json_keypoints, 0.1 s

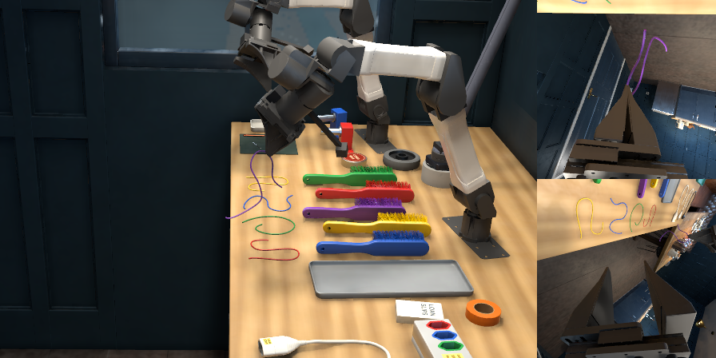R 418 -150 233, 21 72 -66, -25 69 68, 48. L 531 275 223, 53 -48 -70, 55 82 -14, 0. Camera 918 1693 812, -24 -88 -40, -97 25 4
{"right": {"points": [392.2, -236.8, 312.5, 426.0, -174.0, 210.1, 409.1, -126.7, 256.2]}, "left": {"points": [467.8, 332.1, 307.6, 536.5, 282.8, 221.9, 525.4, 266.4, 224.8]}}

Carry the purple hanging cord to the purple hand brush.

{"right": {"points": [396.7, -219.3, 318.3, 427.8, -145.4, 223.6, 410.1, -105.9, 269.8]}, "left": {"points": [459.4, 294.8, 313.2, 522.4, 238.4, 227.4, 512.3, 222.1, 233.1]}}
